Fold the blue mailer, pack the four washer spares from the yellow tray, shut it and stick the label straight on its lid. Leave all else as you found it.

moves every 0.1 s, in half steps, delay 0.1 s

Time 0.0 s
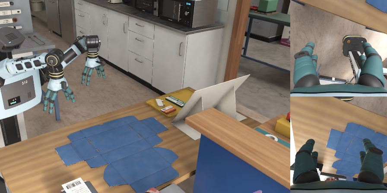C527 R409667549500600500558500581112t519434631i519566631m481566631r481434631e337637558 L433677643499600500441500419112t519566631i519434631m481434631r481566631e406647710

R496500499 L498498499
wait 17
R496498501t500501500i500499500m500499500r500501500 L496498501t500499500i500501500m500501500r500499500
R496492501t500512500i500488500m500488500r500512500 L496494501t500488500i500512500m500512500r500488500
R496488501 L496488501
Rt500511499i500489499m500489499r500511499 Lt500489500i500511500m500511500r500489500
Rt500511499i500490499m500490499r500510499 Lt500489500i500511500m500511500r500489500
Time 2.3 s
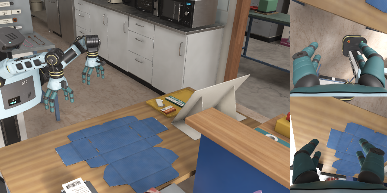C527 R409666550500600500559500581094t519445631i519555632m481555632r481445632e337638558 L432676643499600500442499419095t519555631i519444631m481444631r481556631e405647710

Rt500512496i500489498m500489498r500511498 Lt500489497i500511499m500511499r500489499
Rt500513489i500488492m500488492r500512492 Lt500489492i500511495m500511495r500489495
Rt500517483i500485486m500485486r500515486 Lt500485484i500512488m500512488r500488488
Rt500512488i500486487m500486487r500514487 Lt500486484i500516482m500516482r500484482
